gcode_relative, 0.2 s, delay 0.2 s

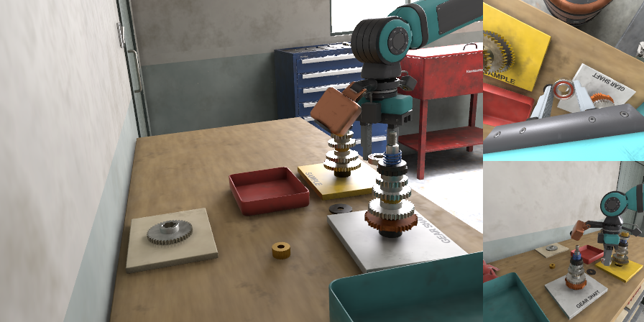R 465 308 113, 0 0 -100, -85 53 0, 40. Camera 554 1173 402, 21 -93 -32, -98 -19 -8

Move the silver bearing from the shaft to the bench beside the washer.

G91 G1 X0.0 Y-1.4 Z-24.6 A-0.2 B-0.3 C-0.4 S30.0
